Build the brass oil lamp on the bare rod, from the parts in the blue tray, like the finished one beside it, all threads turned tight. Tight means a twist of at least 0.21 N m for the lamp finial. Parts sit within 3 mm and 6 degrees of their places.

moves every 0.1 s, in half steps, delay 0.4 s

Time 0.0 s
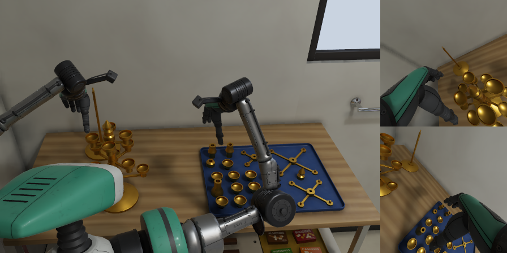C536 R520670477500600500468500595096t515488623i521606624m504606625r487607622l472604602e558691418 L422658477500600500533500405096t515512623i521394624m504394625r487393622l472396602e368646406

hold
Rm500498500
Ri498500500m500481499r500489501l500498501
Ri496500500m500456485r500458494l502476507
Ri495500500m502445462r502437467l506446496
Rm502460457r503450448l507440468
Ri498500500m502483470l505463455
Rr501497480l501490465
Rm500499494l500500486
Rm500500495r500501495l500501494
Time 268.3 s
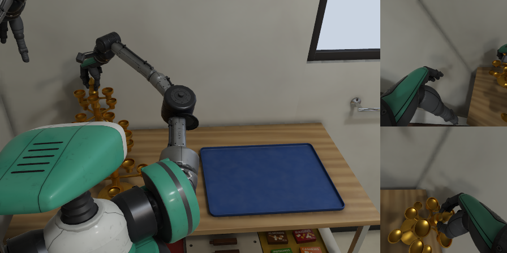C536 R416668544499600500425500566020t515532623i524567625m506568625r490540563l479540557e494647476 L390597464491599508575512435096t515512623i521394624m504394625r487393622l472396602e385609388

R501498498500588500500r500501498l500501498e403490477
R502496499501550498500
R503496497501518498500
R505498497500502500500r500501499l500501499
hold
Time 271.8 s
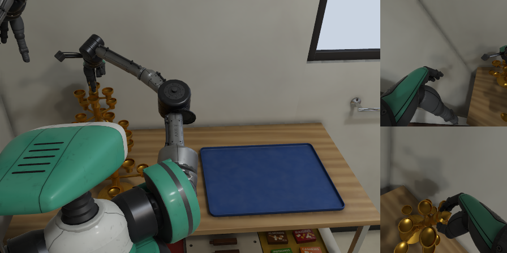C536 R416668544500600500462500592027t515530624i524571625m507571625r491540559l478540554e492643474 L390597464491599508575512435096t515512623i521394624m504394625r487393622l472396602e385609388

R497498495500558500500t501514496i500494499m500493498r500500497l501500497
R497498495500592500500t502514496i499494499r500500497
R497498497500606500500t503515495i499494498m500492497r500500497l501501498
R496498499500612500500i499493498l500500498e455458484
R498498499502614499500r500501497l500500498
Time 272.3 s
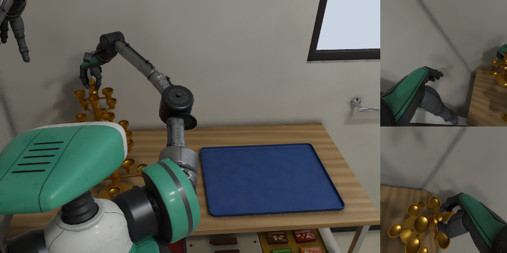C536 R416668544500600500417500556021t515532624i524568625m506568625r490540563l479539557e492647476 L390597464491599508575512435096t515512623i521394624m504394625r487393622l472396602e385609388

R498498499502610499500
R498498499502600499500t504514496r500501497l500501498
R500496500502568499500
hold
R502498501501508498500r500501499l500501499
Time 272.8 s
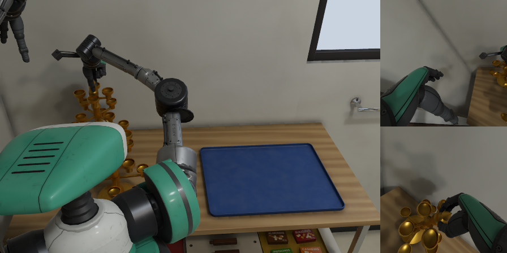C536 R415668544499600499482501598020t514533624i524568625m506568625r490540560l479540554e486639473 L390597464491599508575512435096t515512623i521394624m504394625r487393622l472396602e385610388

Rt502510497i499495499m500494498l500501499
R502498499t502509497i499496499m500495499r500501499
Rr499501499
hold
hold
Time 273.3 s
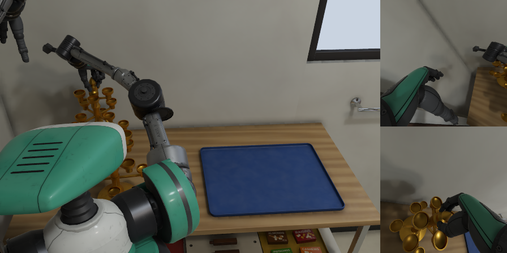C536 R415668544499600500539501592020t515533624i524568625m506568625r490541557l478541552e471639470 L390597464491599508575512435096t515512623i521394624m504394625r487393622l472396602e385610388

hold
R502498501
R504498501
hold
Rt501511497i499495499
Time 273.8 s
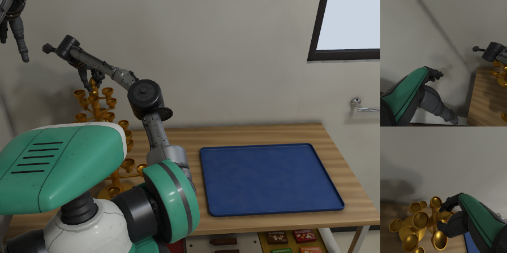C536 R415668544500600500540500592021t516533624i524569625m507568625r490543556l478542551e471639470 L390597464491599508575512435096t515512623i521394624m504394625r487393622l472396602e385610388

Rt500513496i498494499
Rt501515496i498493499m499494498
R502498501500498500500t500509498i499496499m500496499
R502498501502488501500t500501500i500499500m500499500
R502498501501466502500t500499500i501501500m501501500
R502500501499428502500t500499500i501502500m500502500e583498516
R502500501500396500500t500498500i500503500m500503500
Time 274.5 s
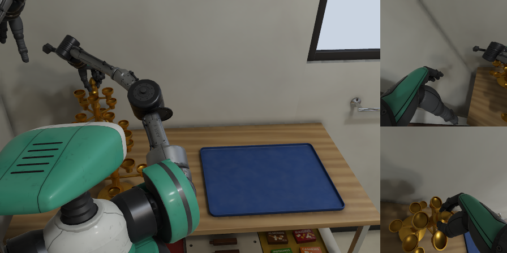C536 R415668544500600500540500592020t516533624i524568625m506567625r490543556l478542551e471639470 L389597464491599508575512435096t515512623i521394624m504394625r487393622l472396602e385610388

R504500501500384500500i500503500m500503500
R502498501500382500500t499500500i499496500m500495500r501498510l501497508e565530513
R500498500499384502500i500496500m500495500
R500498500501396502500t499500500i500496500m500495500
R500500500501426502500t499502499i500499500m500499499
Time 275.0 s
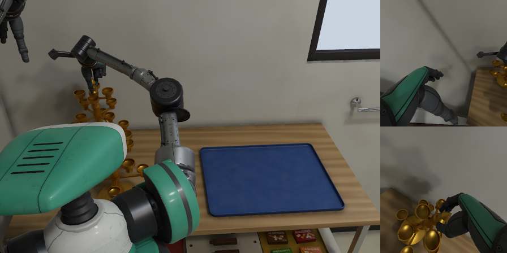C536 R415668544500600500484500599026t516529625i524571625m506570625r490543556l478542551e486640473 L390597464491599508575512435096t515512623i521394624m504394625r487393622l472396602e385610388

R499500498499468502500t500508498i499497499m500497498r500500499l500501499
R497498495500526500500t501514496i499494499m500495498r499500497l501500498
R497498495500574500500t501516495i499493498m500493497l501500497
R497498495500600500500t502515495r500500497l501501497e504466486
R497498497499610502500i499493498m500491497r500500497l501500497
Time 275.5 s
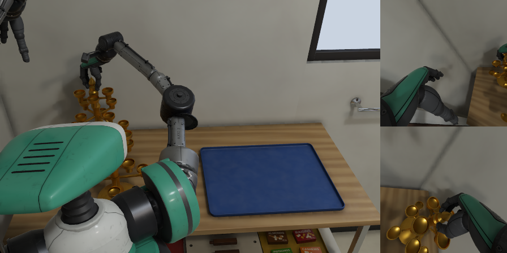C536 R416668545499600501416499555023t515530624i524568625m506567625r491541566l479539559e492647476 L390597465491599508575512435096t515512623i521394624m504394625r487393622l472396602e385610388

R496498499500612500500t504514496l500500498e442462483
R496496499500612500500r500500497l500500498
R496496499502606499500
R498496499502586499500t502510497i499496499m500495498
R498496499502538501500t500503499i500499500m500499500r500500501l500500501
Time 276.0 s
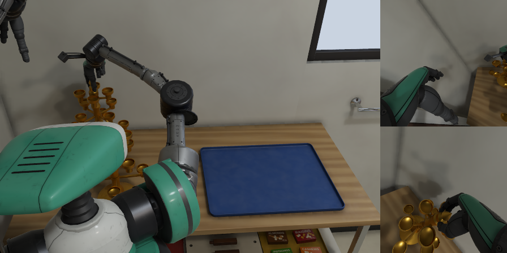C536 R415669544499600500472500596020t514532624i524567625m506567625r490540561l479539555e492642474 L390597464491599508575512435096t515512623i521394624m504394625r487393622l472396602e385609388

R500496500502486501500t499500500i500501500m500501500e516490500
R502498501500434500500t500499500i500502500m500501500
R502498499500400500500t500499500i500502500m500502500
R502498499500384500500t500498500i500503500m500503500
R502498501502384501500t501499500i499497500m499500500r500500506l500500505e568532516
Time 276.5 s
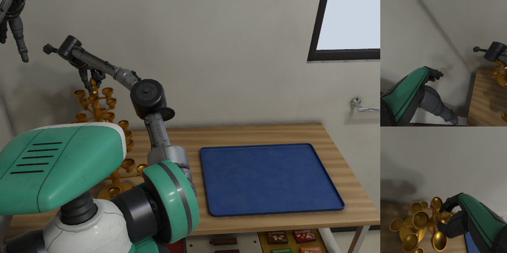C536 R415668544499600500534500594021t514531624i524568625m506567625r490540559l479539554e473639470 L389597464491599508575512435096t515512623i521394624m504394625r487393622l472396602e385610388

R502500501502386501500m500500501
R502500501499394502500t501499500m501500500
R501498502499424502500i500501500m500499500
R500500500499464502500t500506499i500497500m500496499r500500499l501500500
R501500498500522500500t501513497i499495499m499493498r500500497l501500497
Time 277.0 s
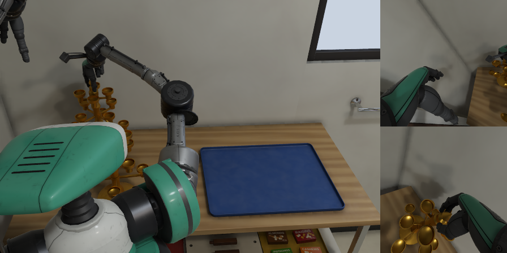C536 R415668544500600501447499585026t515529624i524569625m506570625r490540563l478539557e492643474 L390597464491599508575512435096t515512623i521394624m504394625r487393622l472396602e385610388

R501500498500570500500t501517495i499493498m500493497e519472491
R499498498500598500500t501512497i499495499r500500497
R499498498500606500500t501512496i499494498r500500497l500500498
R498498499500610500500t501513496i499493498m500493498l501501498
R498498499500612500500r500500497l501501498e418472483
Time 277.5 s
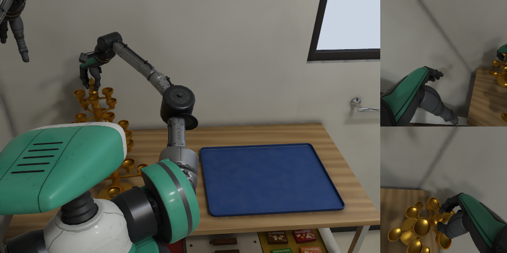C536 R415668544499600500424499566021t515531624i523567625m506568625r490540564l479539557e493648476 L390597464491599508575512435096t515512623i521394624m504394625r487393622l472396602e385610388

R500498500500606500500l500501498
R500498500500590500500r500501497l500500498
R501498498500554500500
R502498499l500501498
Rr499501499
